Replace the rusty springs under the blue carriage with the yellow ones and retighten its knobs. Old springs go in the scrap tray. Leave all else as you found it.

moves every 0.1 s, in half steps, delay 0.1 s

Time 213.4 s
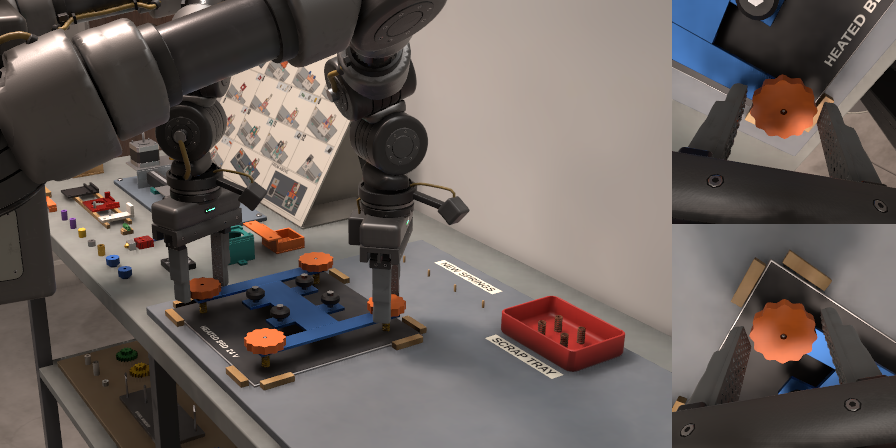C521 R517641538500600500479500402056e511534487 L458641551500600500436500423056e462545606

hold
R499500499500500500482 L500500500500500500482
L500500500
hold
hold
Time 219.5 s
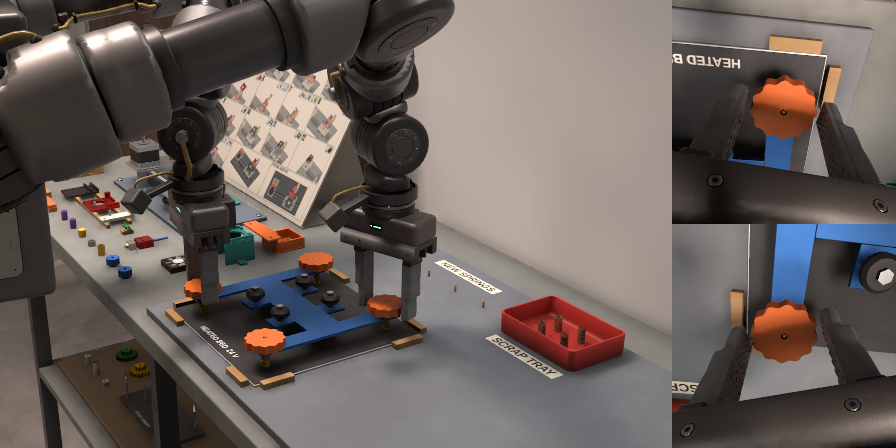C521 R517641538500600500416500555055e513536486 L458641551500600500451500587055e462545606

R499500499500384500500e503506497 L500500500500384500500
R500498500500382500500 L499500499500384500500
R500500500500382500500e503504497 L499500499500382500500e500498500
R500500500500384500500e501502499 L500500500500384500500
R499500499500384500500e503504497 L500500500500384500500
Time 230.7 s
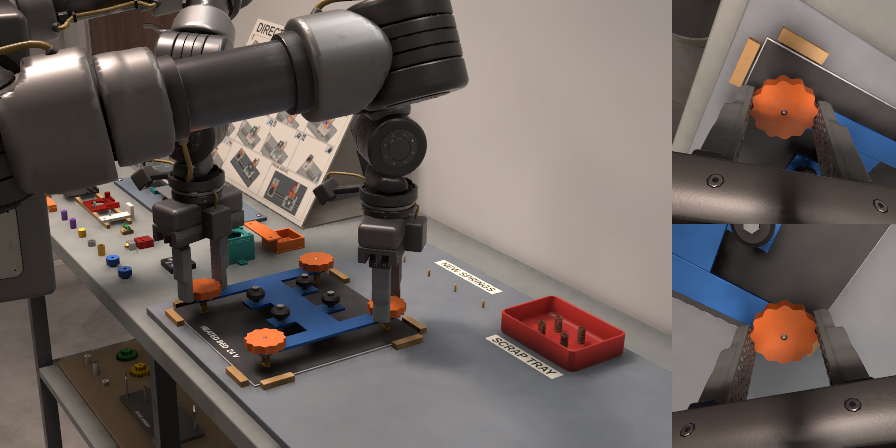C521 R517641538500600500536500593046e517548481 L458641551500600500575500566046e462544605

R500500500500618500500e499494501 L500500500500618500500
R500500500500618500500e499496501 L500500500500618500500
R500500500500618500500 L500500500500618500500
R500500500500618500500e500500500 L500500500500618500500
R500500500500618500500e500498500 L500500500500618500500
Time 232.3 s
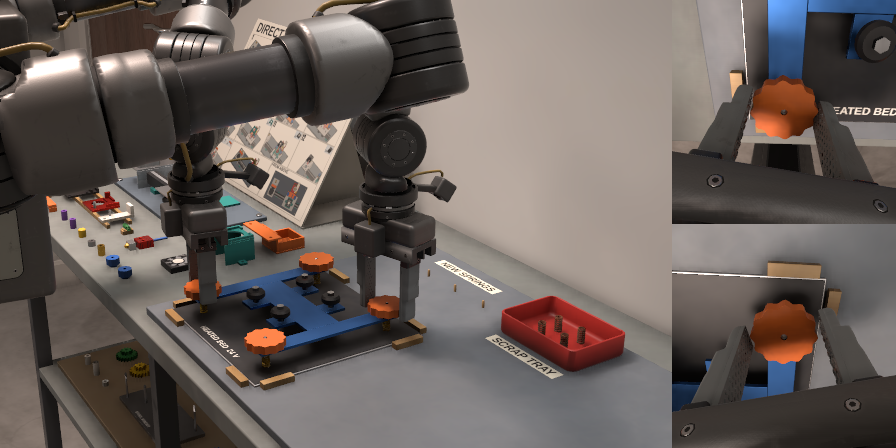C521 R517641538500600500574500433055e517549481 L458641551500600500535500406055e462544605

L500500500500500500500
hold
R500498500500476500500 L500500500500476500500e500494497
R500498500500434500500 L499500499500432500500
R499500501500400500500 L499498499500398500500
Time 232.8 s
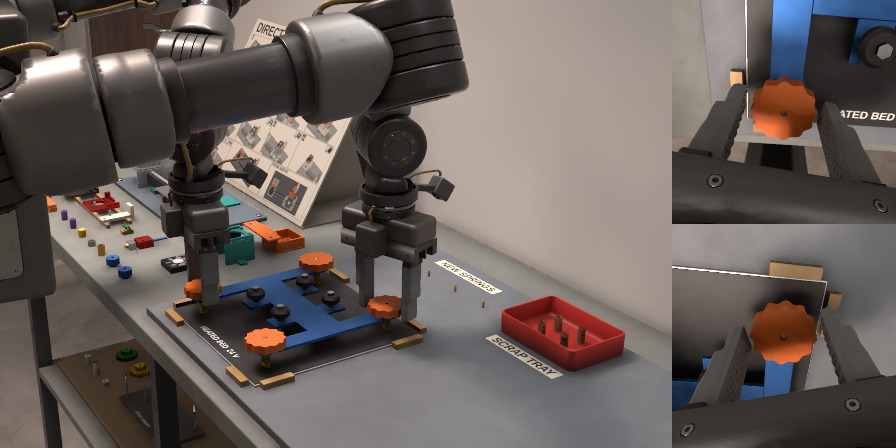C521 R517641538500600500581500441055e517549481 L458641551500600500545500411056e462544605

R499500499500386500500e493472507 L499498501500386500500
R500500500500384500500 L499500501500384500500
R500498500500382500500 L500500500500384500500
R499500501500382500500 L500500500500384500500e500500503
R500500500500382500500 L500500500500382500500
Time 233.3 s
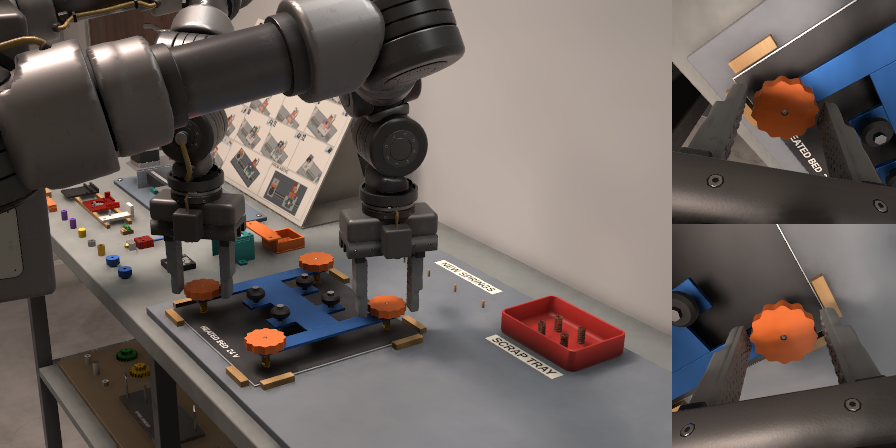C521 R517641538500600500594500534055e516543483 L458641551500600501599500487056e462544605

R499500499500384500500e489472511 L500500500500384500500
R500498500500384500500 L499500499499384499500
R500498500500384500500 L499500499499382499500e500500500
R500500500500384500500e496490504 L500500500500382500500
R500500500500382500500e501500496 L501500501500382500500
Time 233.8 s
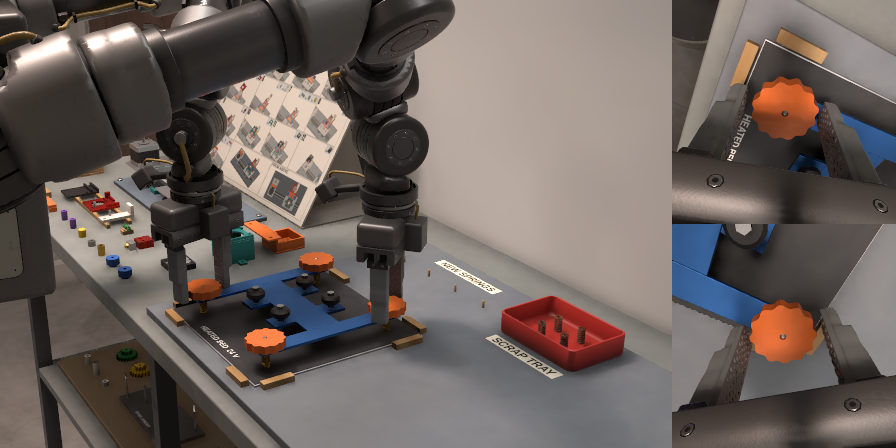C521 R517641538500600500522500598055e513537486 L458641551500600500564500577056e462545605

R500500500501384499500 L500500500500384500500
R500500500501382499500e501500496 L499500499499384501500
R500500500500384500500 L500500500499384501500
R499500499500384500500e501502499 L500500500500384500500
R500498500500382500500e500500500 L500500500500382500500
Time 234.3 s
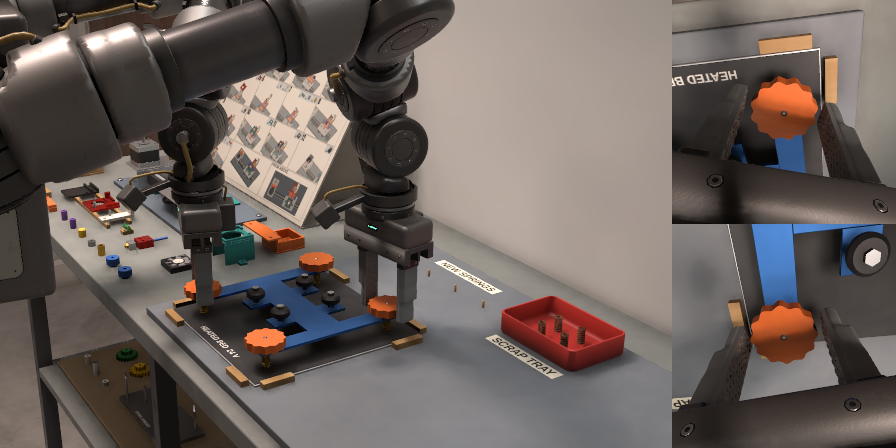C521 R517641538500600500429500571055e513536486 L458641551500600500469500595056e462545606

R500500500500384500500e503506497 L500498500500384500500
R500500500500384500500 L500498500500384500500
R500500500500384500500e500500500 L500500500500384500500e500496497
R500498500500382500500e501502499 L500500500500382500500
R500500500500382500500e503504497 L500500500500382500500
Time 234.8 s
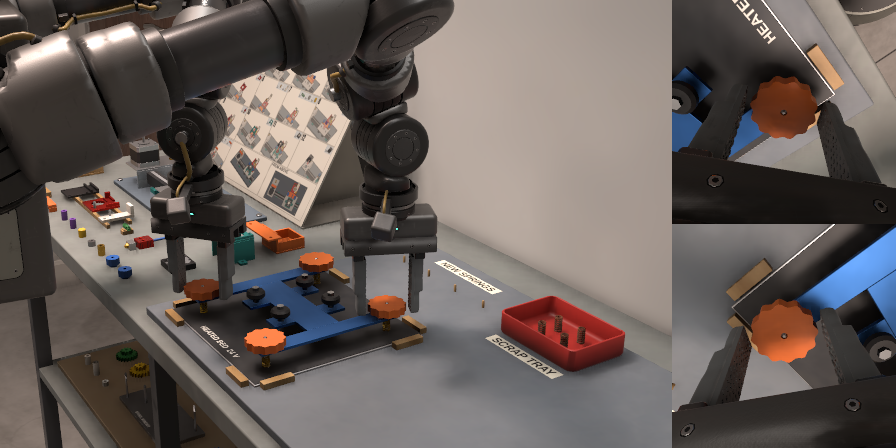C521 R517641538500600500402500478055e513536486 L458641551500600500403500526056e462546606

R500500500500382500500e500498500 L500500500499382501500
R500500500500384500500e499498501 L500500500499384501500
R500500500500382500500 L500500500500382500500
R500500500500406500500 L500500500500406500500
R499500499500448500500 L499500499500448500500
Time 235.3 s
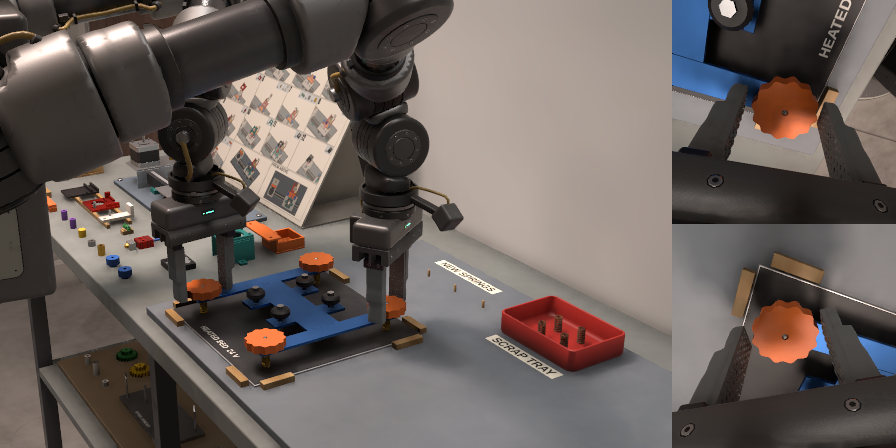C521 R517641538500600500465500406055e513536486 L458641551500600500426500433056e462546606

hold
hold
hold
R500498500500502500483 L500500500500502500482
hold
L500498500500500500500
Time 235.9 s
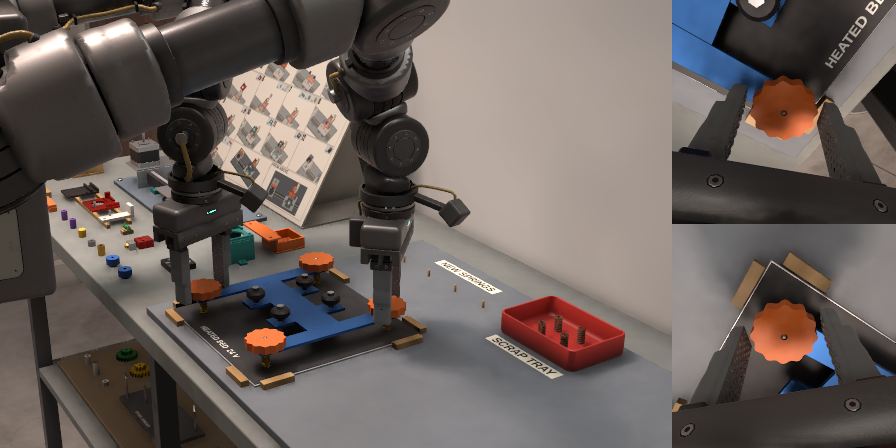C521 R517641538500600500478500402055e512534487 L458641551500600500436500423056e462546606

R500500500
hold
hold
R500500500500524500500 L500498500500524500500
R500500500500566500500 L500498500500568500500
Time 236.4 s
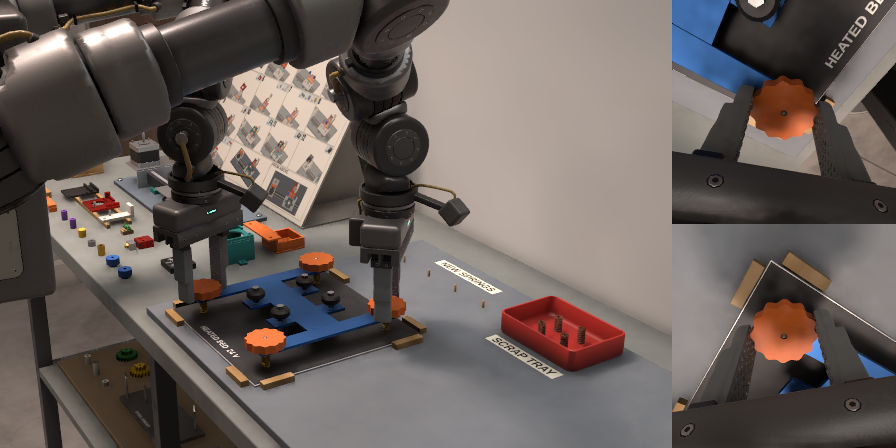C521 R517641537500600500477500403046e512534487 L458641551500600500435500424046e462546606

R500500500500600500500 L500498500500602500500
R500500500500616500500 L500500500500616500500e500492497
R500500500500618500500 L500500500500618500500
R500500500500618500500 L500498500500618500500
R500500500500618500500 L500500500501618499500
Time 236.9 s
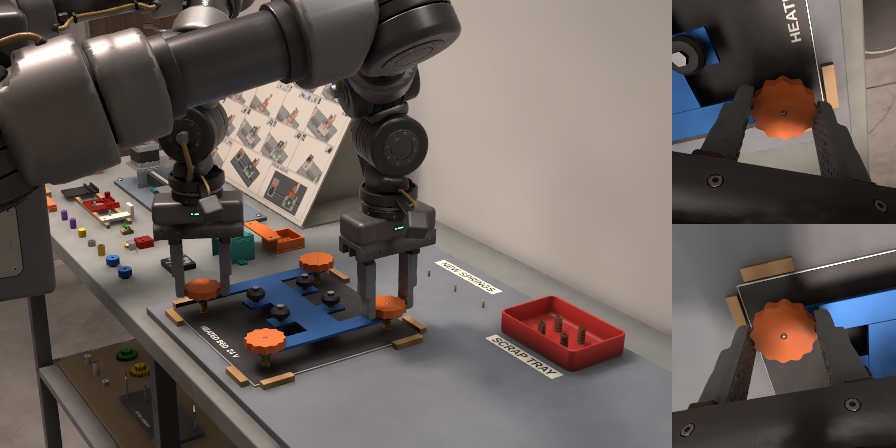C521 R517641537500600500410500455046e515540484 L458641551500600500400500502046e462546606

R500500500500618500500 L500500500501618499500
R500500500500618500500 L500500500501618499500
R500500500500620500500 L500500500501620499500e501492496
R500500500500618500500 L500498500501618499500
R500500500500618500500e501508499 L500498500500618500500
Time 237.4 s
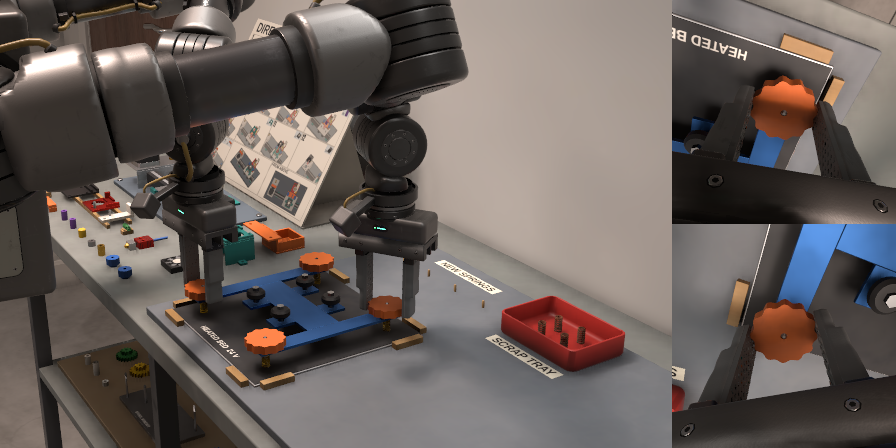C521 R517641537500600500415500553046e517547482 L458641551500600500449500586046e462546606

R500500500500620500500e500502500 L500498500500620500500
R500500500500618500500e499496501 L500500500500620500500
R500500500500616500500e500500500 L500498500500618500500
R500500500500618500500e500500500 L500498500499618499500
R500500500500620500500e500498500 L500498500499620499500
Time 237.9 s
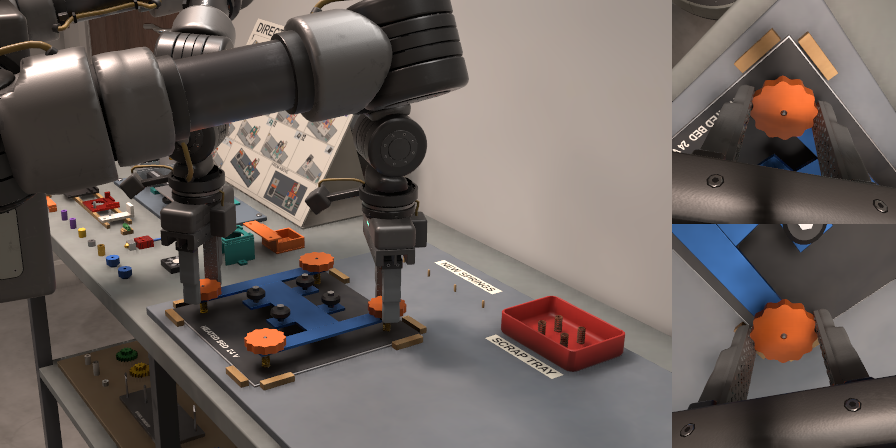C521 R517641537500600500499500600046e517548481 L458641551500600500546500589046e462545605

R500500500500620500500 L500498500499620499500
R500500500500618500500e499496501 L499498499500618500500
R500500500500620500500 L499498499500620500500
R500500500500618500500e499494501 L499498499500620500500
R500500500500618500500 L499498499500618500500
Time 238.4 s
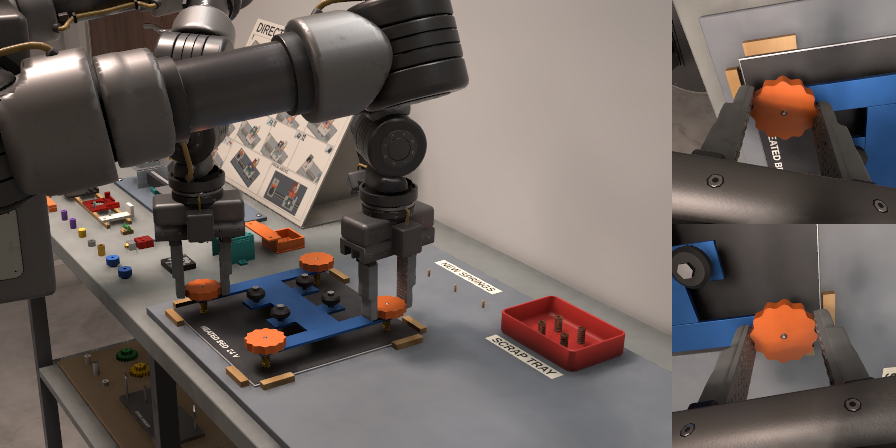C521 R517641537500600500585500553046e517549481 L458641551500600500600500507046e462545605

R500500500500618500500e499496501 L499498499499618499500e499492499
R500500500500618500500e500500500 L500498500499618499500
R500500500500618500500e499494501 L500498500499618499500
R500500500500618500500e500500500 L500498500499618499500
R500500500500596500500 L499498499499596499500
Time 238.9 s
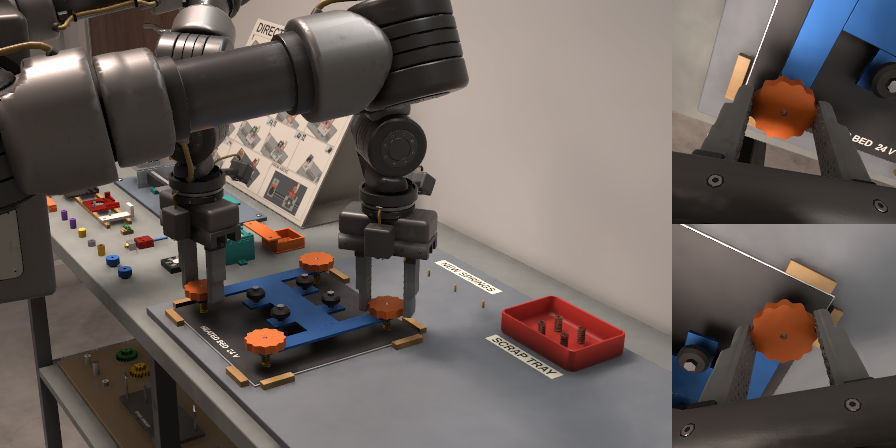C521 R517641537500600500594500466046e517548481 L458641551500600500567500426046e462543605

R500500500500554500500 L499500499500554500500
hold
hold
hold
R500500500500502500512 L499500499500502500512
hold
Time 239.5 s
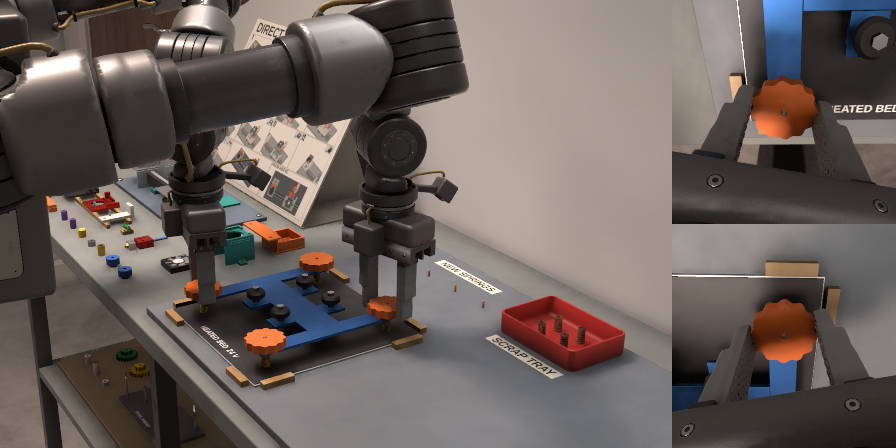C521 R517641537500600500571500430046e517549481 L458641551500600500531500405046e462543605

hold
hold
hold
R499500501
R499498501 L501496501
R500494500 L500492500
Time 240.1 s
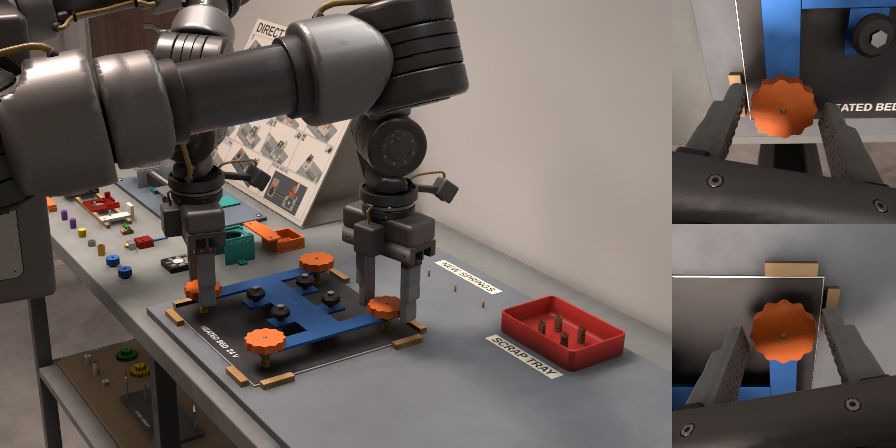C521 R517641537500600500571500429058e517549481 L458641551500600500530500405058e462543605

R500486500 L500484500
R500478500 L500478500
R500462500 L500464500
R500442500e492442494 L499444501
R500422497e487422490 L497424503
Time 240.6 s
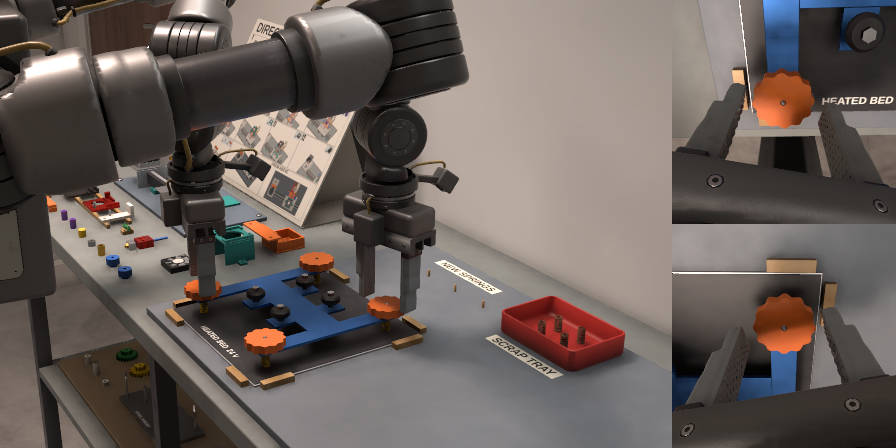C521 R517638538500600500571500429058e517547481 L458638551500600500530500405058e461539605

R501410490e487422482 L493410507
R504418470e495438463 L481418524
R513438442e499438439 L466438548500502500500
R516464431e502452431 L459466558
R513486442e505474442 L466486548500500500500
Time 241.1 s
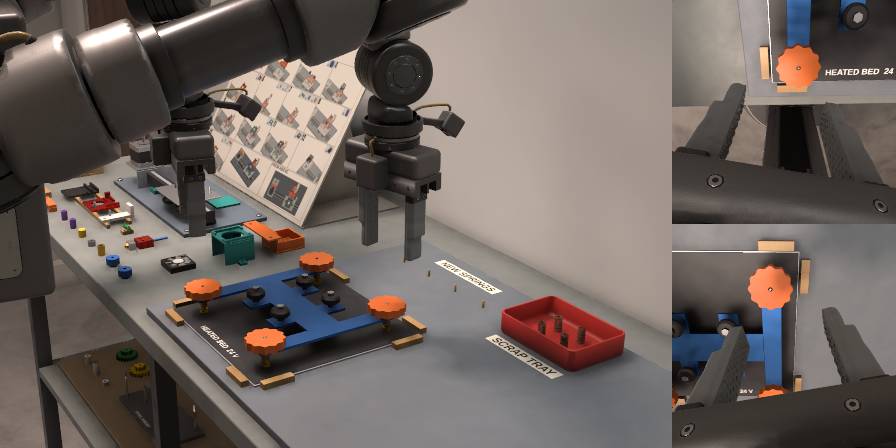C521 R518618532500600500571500429058e515529473 L455618556500600500530500404058e451523612

R510498456 L473496535e470486530
R509500463 L477500528e463432491
R509500463 L480502523500502503500e449366435
R507500468 L489498517500500500500e450354401
R504500479 L494496508e468410428
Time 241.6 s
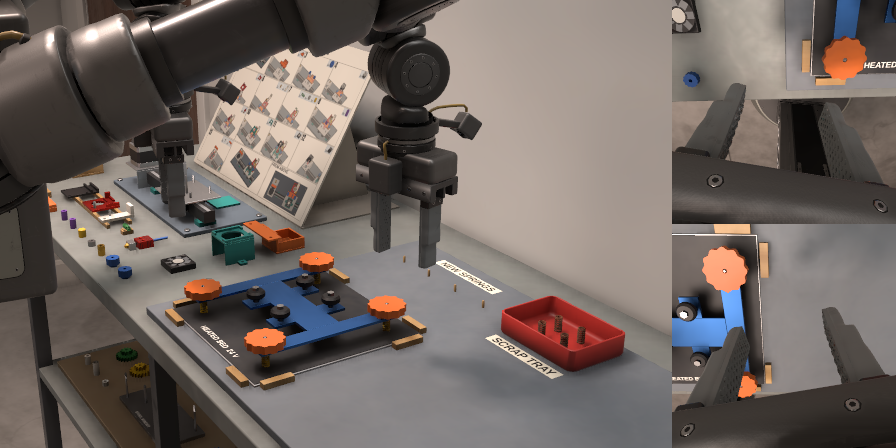C521 R521616520500600500571500430058e516526462 L448617566500600500529500404058e441509614

R501500493 Le486470472
R500500503500500500500
L503502506
hold
hold
